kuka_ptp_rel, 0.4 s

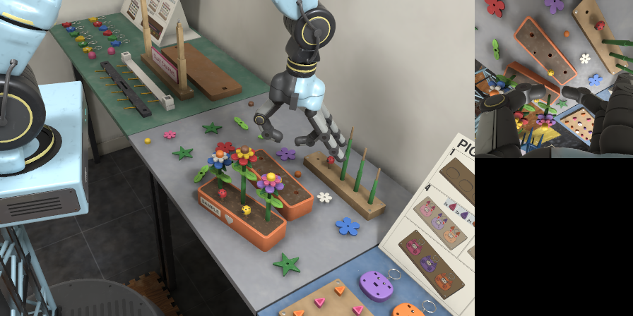R joints -12 28 -11 118 7 38 25, 606 31 179, -6 -1 -100, 88 -47 -5, 26, tips 0 -26 158, 30 119 162, 0 24 160, -30 119 162. Torso joints 498. Camera 276 -736 794, 21 75 -63, 97 -25 2

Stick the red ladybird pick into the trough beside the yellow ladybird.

PTP_REL {A1 -5.35, A2 4.02, A3 -2.45, A4 -14.04, A5 -5.14, A6 12.06, A7 7.40}
GRIP(28.0)
SET_index({index_x 0.0, index_y -2.6, index_z 2.1})
SET_ring({ring_x 0.0, ring_y -2.6, ring_z 2.2})
